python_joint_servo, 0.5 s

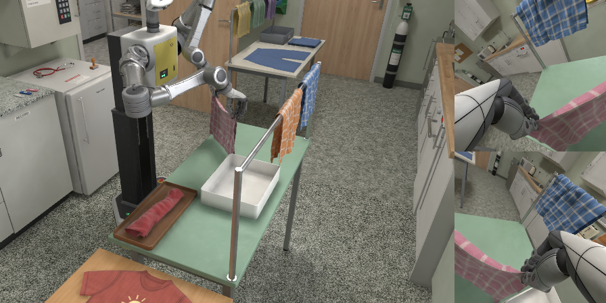R joints 57 69 -49 127 73 -63 26, 593 -193 1078, 0 0 -100, 71 70 0, 0, tips 16 38 135, 25 52 135, 8 55 137, -12 51 132. L joints 144 17 -114 137 101 -61 172, 415 -15 1078, 0 0 -100, -71 -70 0, 0, tips 17 -41 135, 24 -53 135, 6 -53 135, -12 -51 131. Torso joints 765. Base. Camera 1157 -1700 1847, -32 80 -51, 92 39 4
right.servo_j([0.987, 1.203, -0.851, 2.218, 1.268, -1.097, 0.456])
right.gripper.move(0.000)
right.move_thumb(0.016, 0.038, 0.135)
right.move_index(0.025, 0.052, 0.135)
right.move_middle(0.008, 0.055, 0.137)
right.move_ring(-0.012, 0.051, 0.132)
left.servo_j([2.517, 0.299, -1.991, 2.387, 1.768, -1.073, 2.999])
left.gripper.move(0.000)
left.move_thumb(0.017, -0.041, 0.135)
left.move_index(0.024, -0.053, 0.135)
left.move_middle(0.006, -0.053, 0.135)
left.move_ring(-0.012, -0.051, 0.131)
torso.move(0.765)
base.move(0.000, 0.000, 0.000)

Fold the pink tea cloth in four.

right.servo_j([0.993, 1.169, -0.866, 2.194, 1.244, -1.101, 0.459])
right.move_thumb(0.020, 0.071, 0.121)
right.move_index(0.021, 0.037, 0.128)
right.move_middle(0.006, 0.043, 0.131)
left.servo_j([2.498, 0.308, -2.030, 2.404, 1.697, -1.057, 2.999])
left.move_thumb(0.020, -0.070, 0.122)
left.move_index(0.020, -0.036, 0.127)
left.move_middle(0.006, -0.047, 0.131)
left.move_ring(-0.012, -0.052, 0.131)
